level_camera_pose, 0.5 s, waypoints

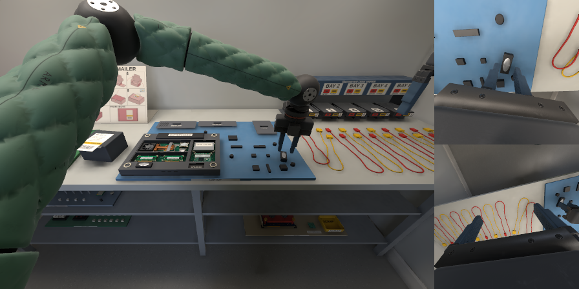R 505 153 376, 0 100 0, -100 0 0, 110. L 248 350 493, 0 100 0, 96 0 -27, 31. Head 0 33. Camera 1256, 0 56 83, 100 1 0
R626538344500600500400500500110 L562587373500600500596500473031 E500500

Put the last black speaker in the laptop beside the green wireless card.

L562594373500600500596500473031
